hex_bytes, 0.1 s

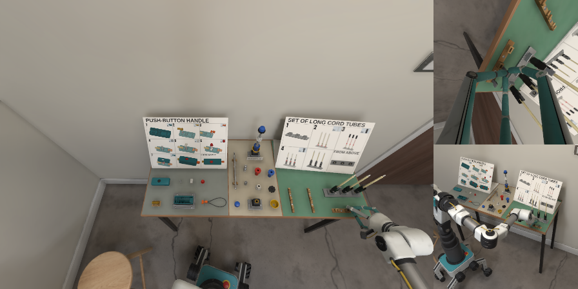R 637 961 244, 1 82 57, 0 -57 82, 6, tips 0 -3 198, 12 6 199, -10 4 199. Base. Camera 1012, -1 84 54, 100 1 0

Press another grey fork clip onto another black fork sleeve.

7F28C27CF84B7F880CFFF800800800800800800800800800800800800
